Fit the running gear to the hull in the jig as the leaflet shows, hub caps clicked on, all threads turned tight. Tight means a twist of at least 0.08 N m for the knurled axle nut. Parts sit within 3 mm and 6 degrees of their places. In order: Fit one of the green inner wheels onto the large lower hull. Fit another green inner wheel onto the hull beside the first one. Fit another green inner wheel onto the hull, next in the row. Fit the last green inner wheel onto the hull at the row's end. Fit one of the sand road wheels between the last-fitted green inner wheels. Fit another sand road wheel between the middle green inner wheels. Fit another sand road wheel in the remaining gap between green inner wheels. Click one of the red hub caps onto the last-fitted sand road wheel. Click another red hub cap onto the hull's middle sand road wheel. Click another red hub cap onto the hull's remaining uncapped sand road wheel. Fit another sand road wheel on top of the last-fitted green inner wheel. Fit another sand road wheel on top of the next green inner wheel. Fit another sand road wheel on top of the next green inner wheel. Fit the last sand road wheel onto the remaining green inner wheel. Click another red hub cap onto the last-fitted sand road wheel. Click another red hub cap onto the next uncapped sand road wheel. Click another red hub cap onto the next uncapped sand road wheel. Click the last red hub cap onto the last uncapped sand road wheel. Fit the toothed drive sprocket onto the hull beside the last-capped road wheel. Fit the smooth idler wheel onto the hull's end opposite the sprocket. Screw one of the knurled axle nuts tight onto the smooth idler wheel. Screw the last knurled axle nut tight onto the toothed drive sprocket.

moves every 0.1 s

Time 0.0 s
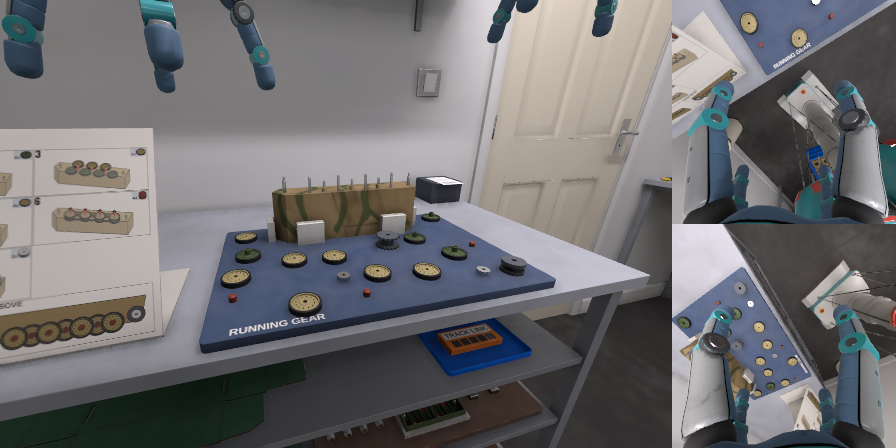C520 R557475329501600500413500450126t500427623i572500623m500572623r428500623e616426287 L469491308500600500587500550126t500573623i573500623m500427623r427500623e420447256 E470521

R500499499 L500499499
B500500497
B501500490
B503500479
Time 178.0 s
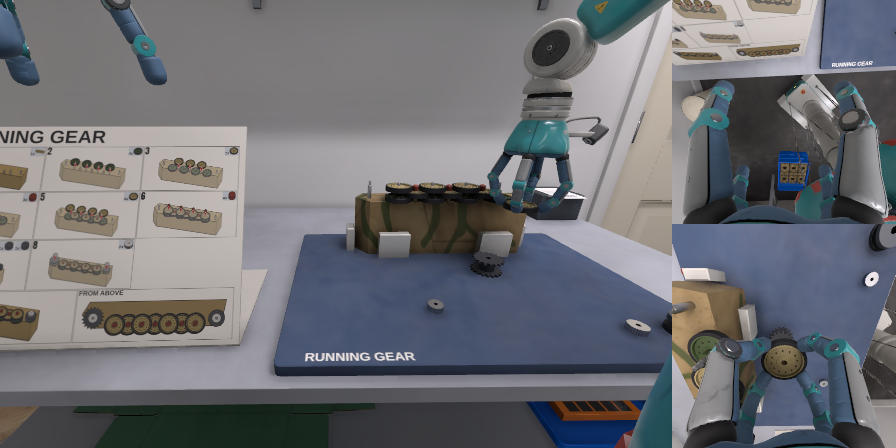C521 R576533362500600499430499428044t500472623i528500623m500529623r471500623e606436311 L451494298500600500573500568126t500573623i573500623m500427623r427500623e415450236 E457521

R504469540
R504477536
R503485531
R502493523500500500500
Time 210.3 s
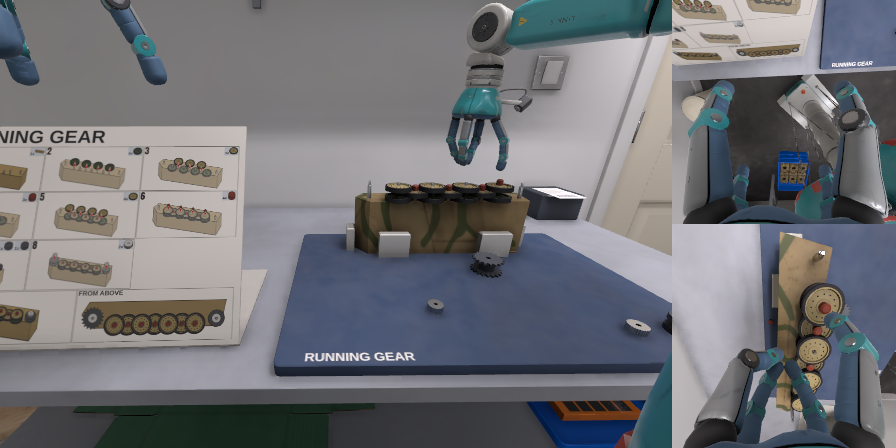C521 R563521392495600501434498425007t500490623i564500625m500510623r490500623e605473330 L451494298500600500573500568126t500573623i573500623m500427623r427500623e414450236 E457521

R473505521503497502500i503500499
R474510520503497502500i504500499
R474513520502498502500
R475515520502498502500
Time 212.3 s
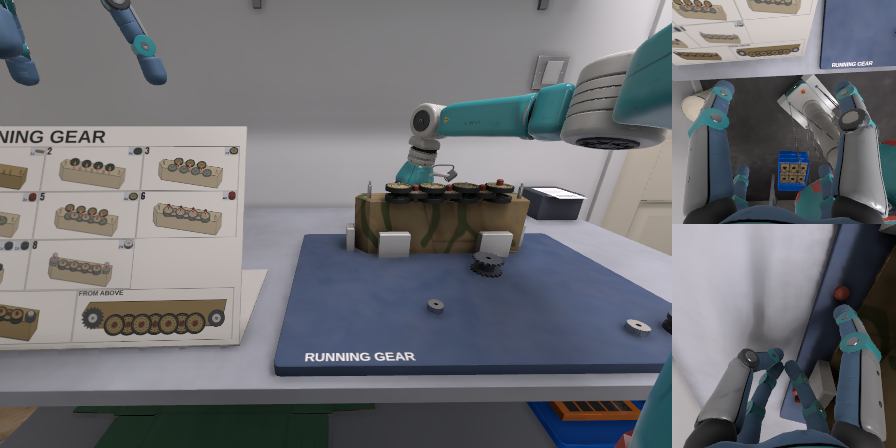C521 R541557409484598511444500417007t500490623i572500623m500510623r490500623e584499339 L451494298500600500573500568126t500573623i573500623m500427623r427500623e415450236 E457521

R499500500
R497502500500499500500
R497503500
R498503500
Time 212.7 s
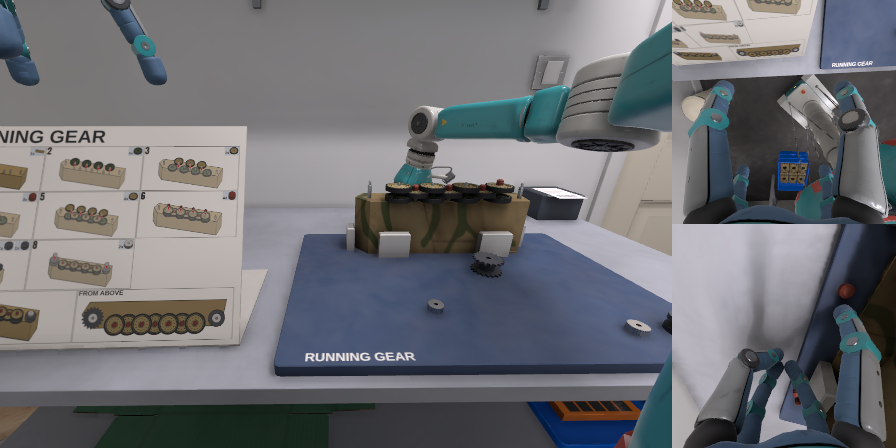C520 R542556411484598511443500418007t500490623i572500623m500510623r490500623e584497340 L451492300500600500574500567126t500573623i573500623m500427623r427500623e414448239 E457521

R500503499
R501503499
R501503499
R500504499
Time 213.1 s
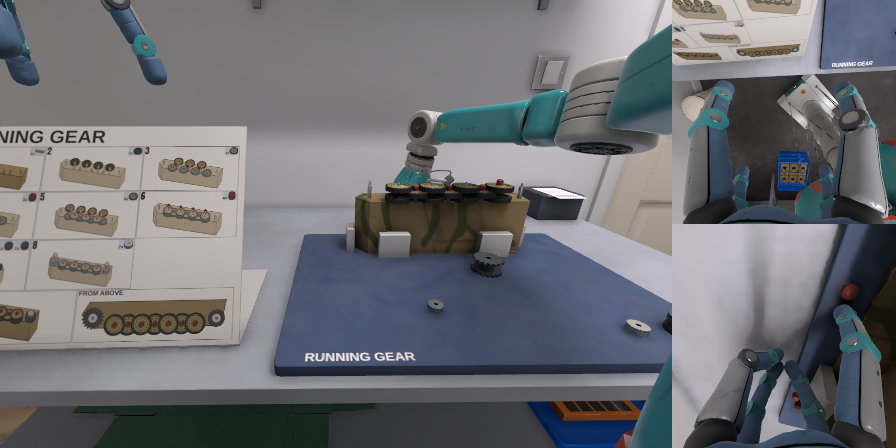C521 R539560409483598511444500417007t500490623i572500623m500510623r490500623e582500339 L451494298500600500573500568126t500573623i573500623m500427623r427500623e415450236 E457521

R500504500
R501503500
R501503499
R501499499
Ri499500501
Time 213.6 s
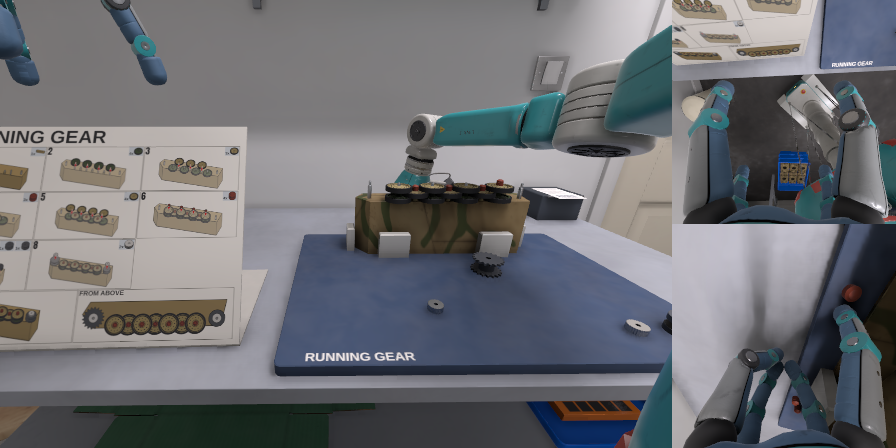C521 R540561409484598511444500417007t500490623i572500623m500510623r490500623e582501339 L451494298500600500573500568126t500573623i573500623m500427623r427500623e415450236 E457521

R500498500i498500501
Ri497500502
Ri498500501
Ri499500501
Ri501500500
Ri501500499
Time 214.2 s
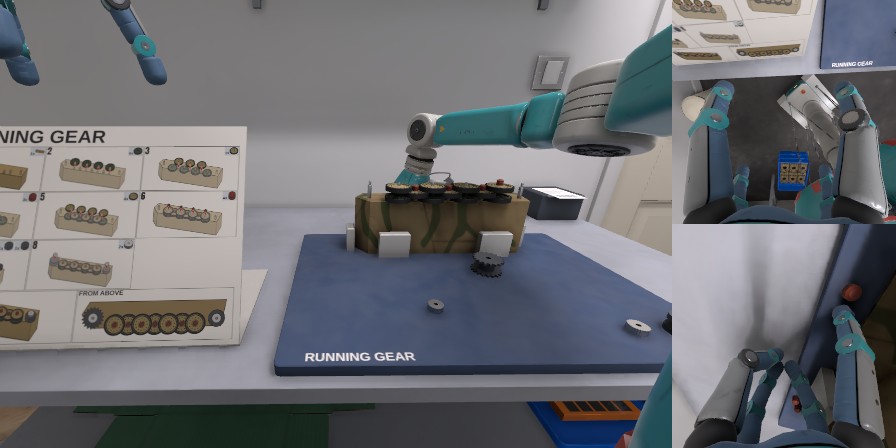C521 R539561409484598511444500417007t500490623i572500624m500510623r490500623e582501339 L451494298500600500573500568126t500573623i573500623m500427623r427500623e415450236 E457521

R501497499i503500498
hold
Ri502500499
Ri499500500
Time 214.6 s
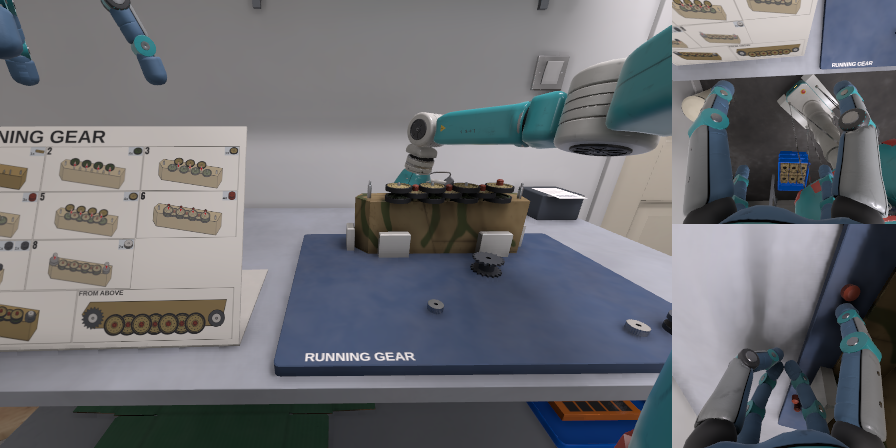C521 R539561409484598511444500417007t500490623i574500622m500510623r490500623e582501339 L451494298500600500573500568126t500573623i573500623m500427623r427500623e415450236 E457521

hold
hold
R503499498
R505498497
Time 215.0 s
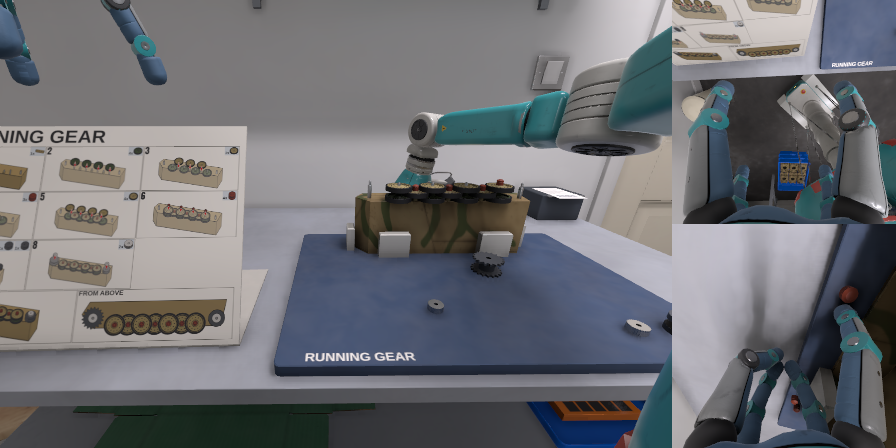C521 R540561409484598511444500417007t500490623i573500623m500510623r490500623e583500339 L451494298500600500573500568126t500573623i573500623m500427623r427500623e415450236 E457521

R505498498
R504499499
R504499500
R506498501
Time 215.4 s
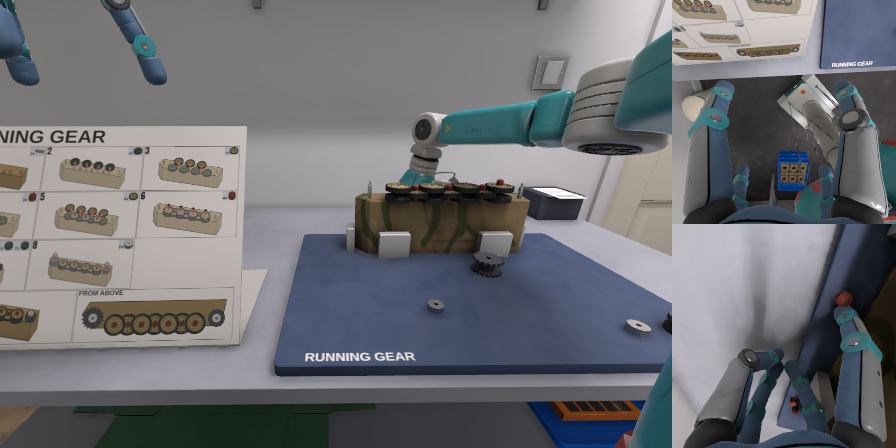C521 R542561409484598511444500417007t500490623i573500623m500510623r490500623e584500339 L451494298500600500573500568126t500573623i573500623m500427623r427500623e415450236 E457521

R508498501
R507499501
hold
R499499499
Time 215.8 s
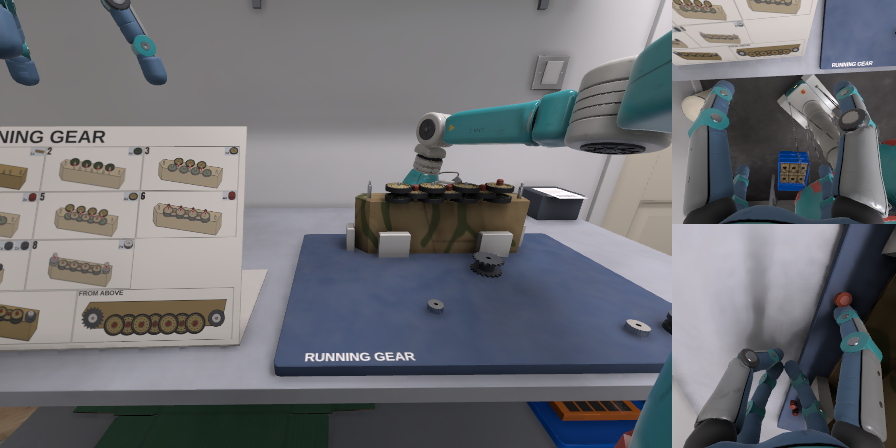C521 R544561409483598511444500417007t500490623i573500623m500510623r490500623e585500338 L451494298500600500573500568126t500573623i573500623m500427623r427500623e415450236 E457521

hold
hold
hold
R500498500
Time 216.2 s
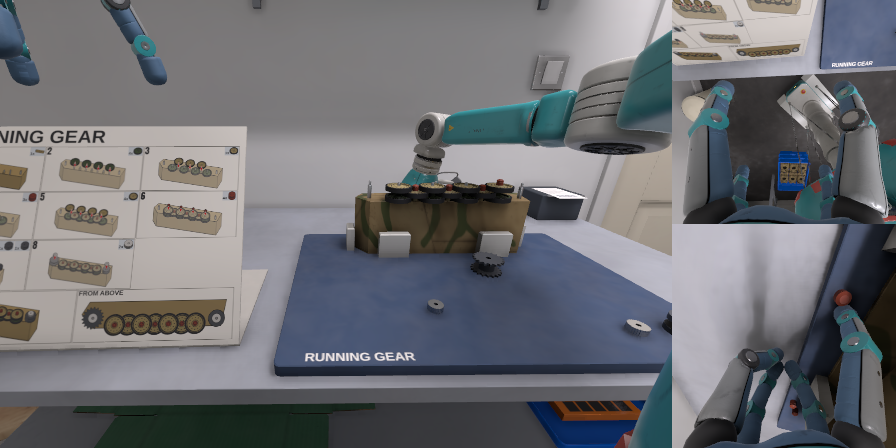C521 R544561409484598511444500417007t500490623i573500623m500510623r490500623e585500339 L451494298500600500573500568126t500573623i573500623m500427623r427500623e415450236 E457521

R500498501
R502498501
R504499501
R508499501
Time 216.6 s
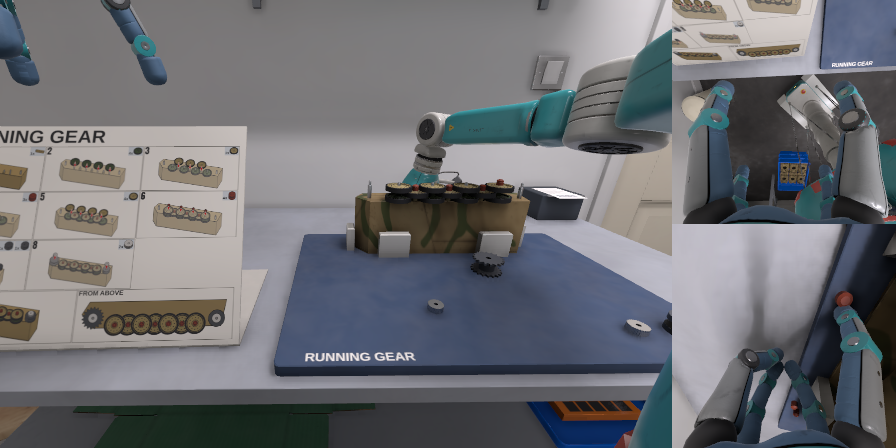C521 R545561410484598511444500417007t500490623i573500623m500510623r490500623e584500339 L451494298500600500573500568126t500573623i573500623m500427623r427500623e415450236 E457521

R510498501
R505498500
R499499499
R497499499
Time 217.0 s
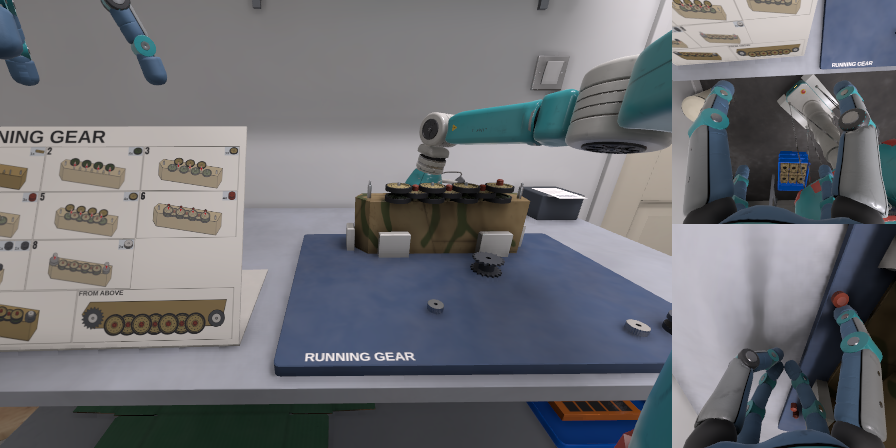C521 R546561410483598511444500417007t500490623i573500623m500510623r490500623e585500338 L451494298500600500573500568126t500573623i573500623m500427623r427500623e415450236 E457521

hold
hold
hold
R500498503
R499498506
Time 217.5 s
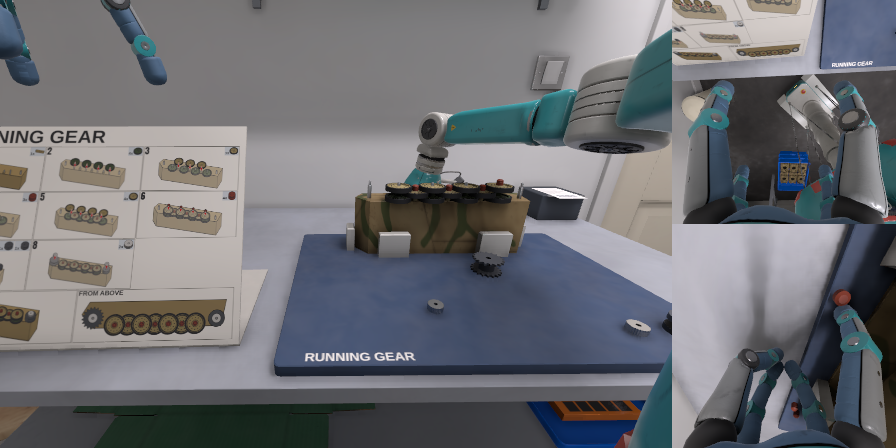C521 R546561410484598511444500417007t500490623i573500623m500510623r490500623e584500339 L451494298500600500573500568126t500573623i573500623m500427623r427500623e415450236 E457521

R500499508
R502499507
R503498504
R504498499
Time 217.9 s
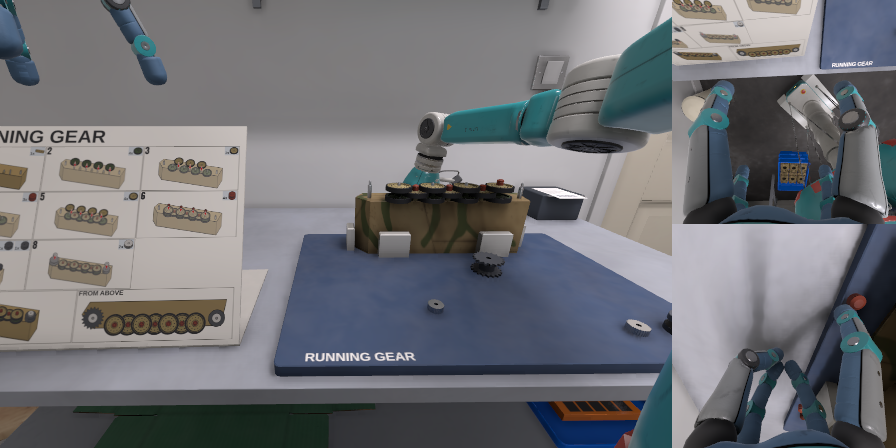C520 R548559415484598511443500418007t500490623i573500623m500510623r490500623e582498341 L451492300500600500574500567126t500573623i573500623m500427623r427500623e414448239 E457521

R506499496
R508499496
R505498498500501500500
R499498500
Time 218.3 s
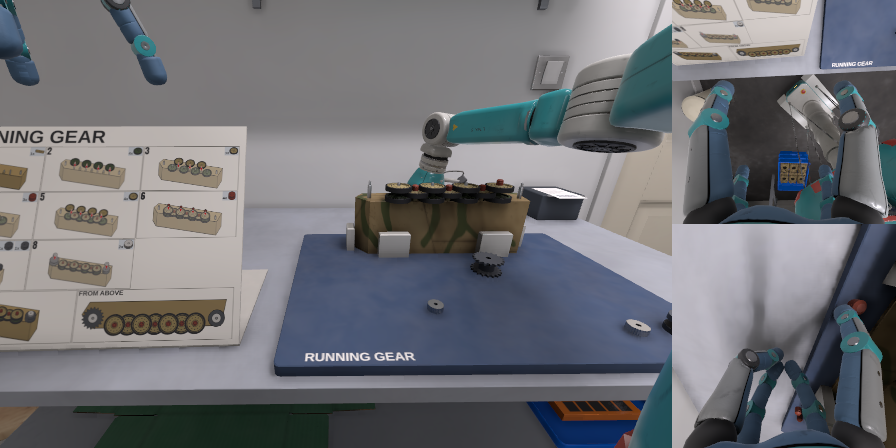C521 R548561412484598511444500417007t500490623i573500623m500510623r490500623e583499339 L451494298500600500573500568126t500573623i573500623m500427623r427500623e415450236 E457521

R497499501
hold
hold
R501498499
R500498499
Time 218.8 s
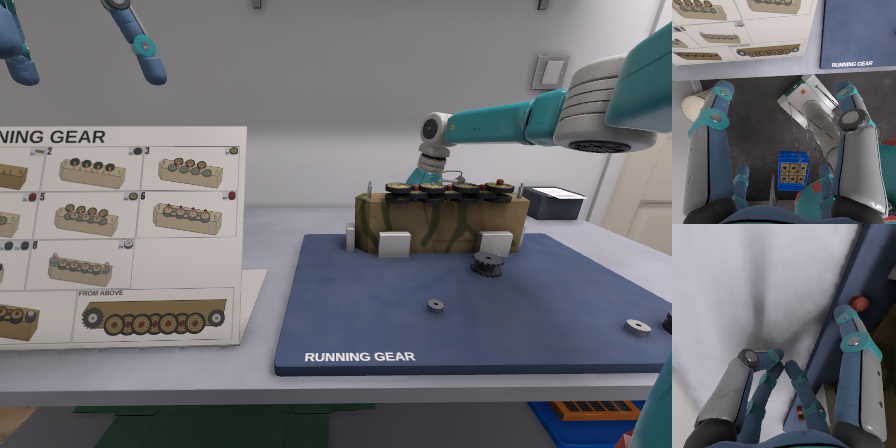C521 R547561413484598511444500417007t500490623i573500623m500510623r490500623e582500340 L451494298500600500573500568126t500573623i573500623m500427623r427500623e415450236 E457521

R499498496
R498499493
R499498492
R500498492
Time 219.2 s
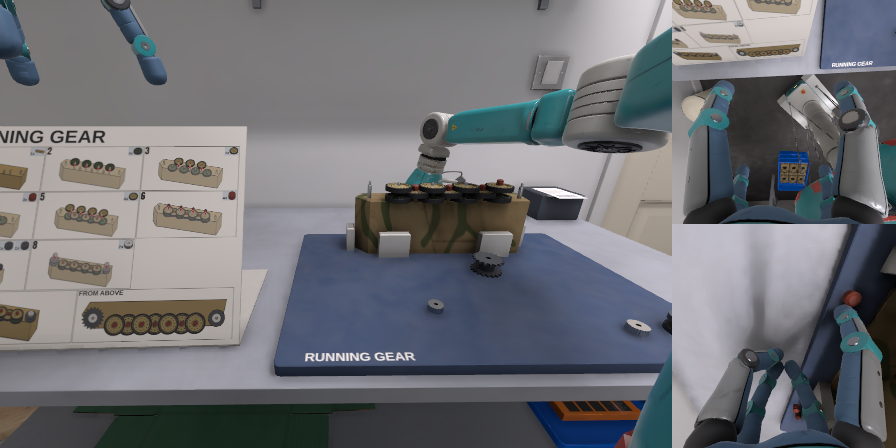C521 R547561411484598511444500417007t500490623i573500623m500510623r490500623e585500339 L451494297500600500573500568126t500573623i573500623m500427623r427500623e415450236 E457521

R502498495
R503499498
R505499500
R506499501
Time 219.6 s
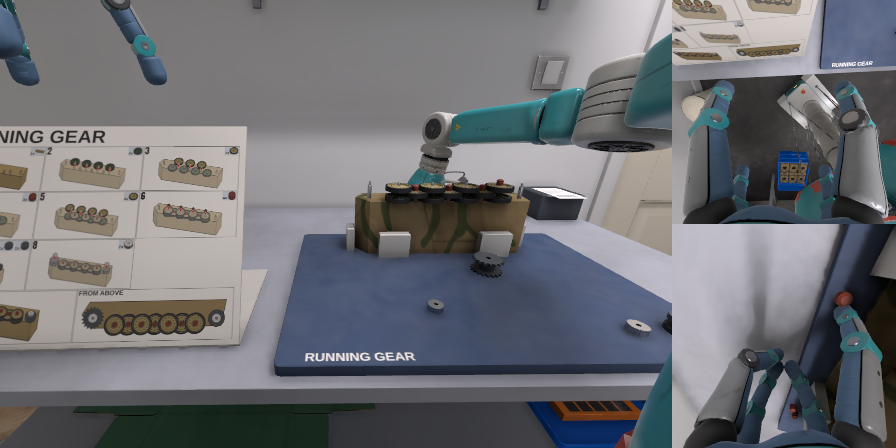C521 R548561410484598511444500417007t500490623i573500623m500510623r490500623e587499338 L451494298500600500573500568126t500573623i573500623m500427623r427500623e415450236 E457521

R507499501
R506499501
R502498500
R497498499
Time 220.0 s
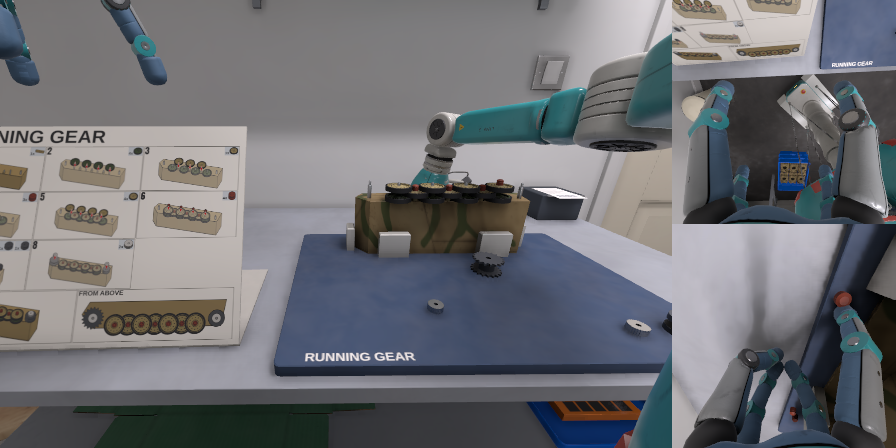C521 R550561410484598511444500417007t500490623i573500623m500510623r490500623e587499338 L451494298500600500573500568126t500573623i573500623m500427623r427500623e415450236 E457521

hold
hold
hold
R501499504
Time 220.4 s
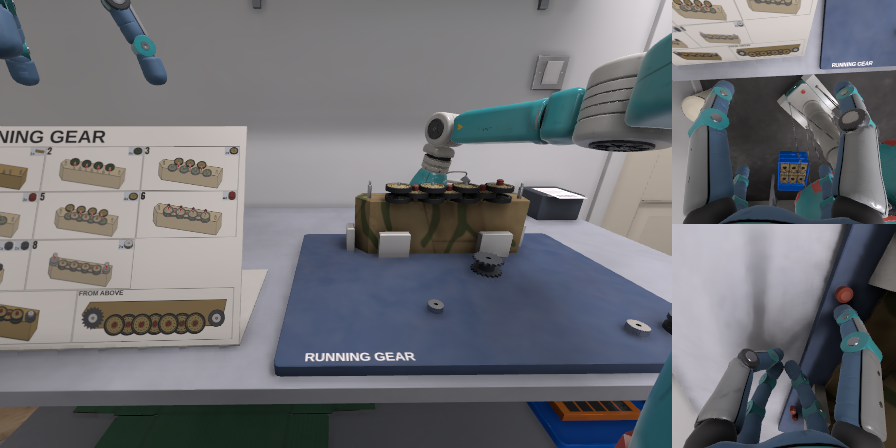C521 R549561410484598511444500417007t500490623i573500623m500510623r490500623e587499338 L451494298500600500573500568126t500573623i573500623m500427623r427500623e415450236 E457521

R502499507
R503499505
R504498501
R507498498
